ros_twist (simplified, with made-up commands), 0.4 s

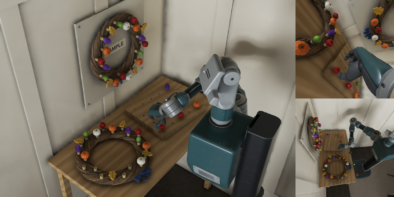R 441 -229 115, 1 -37 -93, 100 -4 3, 31, tips 15 15 125, 15 79 125, 6 44 75, -10 41 66, -21 39 60. Base. Camera -247 903 1317, 43 -65 -62, -83 -56 0

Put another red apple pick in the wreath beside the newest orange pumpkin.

twist: {linear: {x: -0.012, y: -0.022, z: -0.026}, angular: {x: -0.08, y: 0.01, z: -0.05}}
gripper: {position: 0.032}
thumb: {thumb_x: 0.000, thumb_y: 0.000, thumb_z: 0.000}
index: {index_x: 0.000, index_y: 0.000, index_z: 0.000}
middle: {middle_x: 0.000, middle_y: 0.000, middle_z: 0.000}
ring: {ring_x: 0.000, ring_y: 0.000, ring_z: 0.000}
little: {little_x: 0.000, little_y: 0.000, little_z: 0.000}
cmd_vel: {linear: {x: 0.000, y: 0.000}, angular: {z: 0.000}}
